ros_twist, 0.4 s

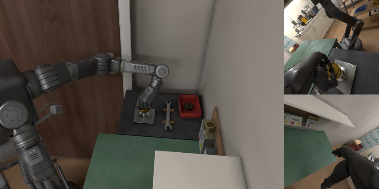R 428 83 377, 0 0 -100, 100 0 0, 96, tips 15 -12 123, 21 106 124, 4 106 125, -13 107 122, -28 104 102. L 96 643 74, 0 0 -100, -17 99 0, 12, tips 18 -27 107, 18 -64 108, 6 -44 64, -10 -43 56, -22 -41 51. Base. Camera 884 71 1059, -60 42 -68, 57 82 0

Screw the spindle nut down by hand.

right_twist: {linear: {x: -0.002, y: 0.000, z: 0.001}, angular: {x: 0.00, y: 0.00, z: 0.00}}
right_gripper: {position: 0.096}
right_thumb: {thumb_x: 0.000, thumb_y: 0.000, thumb_z: 0.000}
right_index: {index_x: 0.000, index_y: 0.000, index_z: 0.000}
right_middle: {middle_x: 0.000, middle_y: 0.000, middle_z: 0.000}
right_ring: {ring_x: 0.000, ring_y: 0.000, ring_z: 0.000}
right_little: {little_x: 0.000, little_y: 0.000, little_z: 0.000}
left_twist: {linear: {x: -0.002, y: 0.004, z: -0.001}, angular: {x: -0.01, y: 0.01, z: 2.05}}
left_gripper: {position: 0.014}
left_thumb: {thumb_x: 0.000, thumb_y: -0.005, thumb_z: -0.003}
left_index: {index_x: 0.002, index_y: 0.003, index_z: 0.000}
left_middle: {middle_x: 0.000, middle_y: 0.000, middle_z: 0.014}
left_ring: {ring_x: 0.000, ring_y: 0.007, ring_z: 0.017}
left_little: {little_x: 0.002, little_y: 0.003, little_z: 0.016}
cmd_vel: {linear: {x: 0.000, y: 0.000}, angular: {z: 0.000}}
